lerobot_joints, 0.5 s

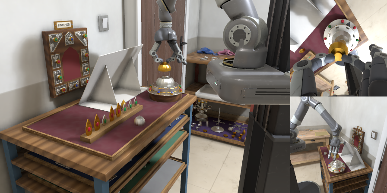R joints 36 27 -31 111 4 56 69, 300 -439 211, 0 1 -100, -95 -32 0, 17, tips 0 -22 159, 30 98 176, 0 18 161, -30 103 174. Torso joints 863. Base. Camera 380 871 486, 2 -94 -34, -100 -2 0
{"j1.pos": 35.5, "j2.pos": 27.3, "j3.pos": -31.4, "j4.pos": 110.5, "j5.pos": 4.3, "j6.pos": 55.7, "j7.pos": 69.4, "grip.pos": 11, "thumb_x.pos": 0.0, "thumb_y.pos": -22.5, "thumb_z.pos": 158.9, "index_x.pos": 30.3, "index_y.pos": 97.9, "index_z.pos": 175.6, "middle_x.pos": 0.0, "middle_y.pos": 18.0, "middle_z.pos": 160.6, "ring_x.pos": -30.3, "ring_y.pos": 102.7, "ring_z.pos": 173.6, "t1.pos": 863.2, "forward.pos": 0.0, "left.pos": 0.0, "turn_left.pos": 0.0}

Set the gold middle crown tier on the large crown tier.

{"j1.pos": 38.9, "j2.pos": 30.6, "j3.pos": -30.1, "j4.pos": 108.5, "j5.pos": 6.3, "j6.pos": 54.2, "j7.pos": 67.0, "grip.pos": 2, "thumb_x.pos": 0.0, "thumb_y.pos": -6.5, "thumb_z.pos": 148.9, "index_x.pos": 30.3, "index_y.pos": 96.5, "index_z.pos": 175.6, "middle_x.pos": 0.0, "middle_y.pos": -5.0, "middle_z.pos": 146.6, "ring_x.pos": -30.3, "ring_y.pos": 108.6, "ring_z.pos": 169.8, "t1.pos": 863.2, "forward.pos": 0.0, "left.pos": 0.0, "turn_left.pos": 0.0}
